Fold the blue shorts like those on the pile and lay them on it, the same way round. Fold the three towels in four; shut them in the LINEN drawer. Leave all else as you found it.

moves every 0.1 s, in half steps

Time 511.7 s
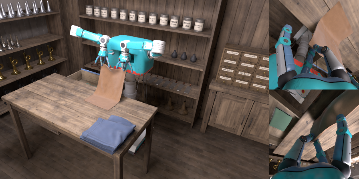C530 R434674661490598482452480415000t500492626i576500622m500505627r425500622e373614697 L485673633496600492451491413000t500505625i575500622m500497627r425500622e548612598

R501548501e491578484 L500548500e491586481
R503546503e492574486 L501546501e492582483
R503536503e493564490 L500536503e492574486
R500518503e496546493 L500518503e493554490
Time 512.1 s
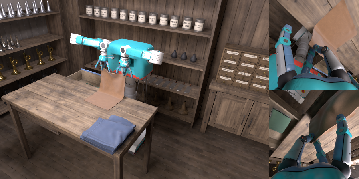C530 R434685662490598482452479415000t500492626i576500622m500505627r425500622e371629694 L485684633496600492451491413000t500505625i575500622m500497627r425500622e546630595

Re497524494 Le495530494
R501496501
hold
hold
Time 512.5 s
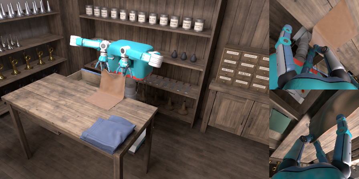C530 R434685662490598482452479415000t500492626i576500622m500505627r425500622e371632693 L485684633496600492451491413000t500505625i575500622m500497627r425500622e545633594

hold
hold
hold
hold
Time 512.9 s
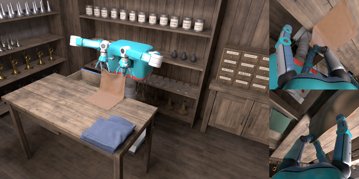C530 R434685662490598482452480415000t500492626i576500622m500505627r425500622e371632693 L485684633496600492451491413000t500505625i575500622m500497627r425500622e545633594

hold
hold
R497500497 L499500496
R495504491501500499500 L493504490501500499500
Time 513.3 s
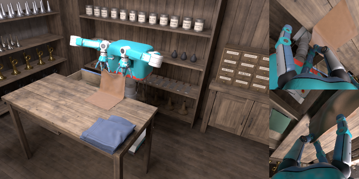C530 R434685661490598482452479415000t500492626i576500622m500505627r425500622e371632694 L484684633496600492451491413000t500505625i575500622m500497627r425500622e545634594

R488508484504502496500 L489508483504500499500
R485510478507502496500 L485510478504500499500
R482512473507500496500 L481512471504500499500
R480512470507500496500 L478514468504502496500
